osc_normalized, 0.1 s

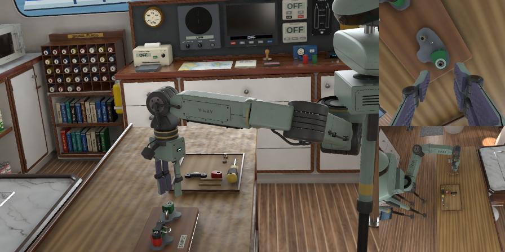R 723 178 98, 0 0 -100, 77 -64 0, 37. Base. Camera 584 1419 685, 6 -95 -31, -100 -4 -7

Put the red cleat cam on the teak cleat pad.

[-0.030, -0.067, 0.000, 0.003, -0.003, -0.249, 0.38, 0.000, 0.000, 0.000]
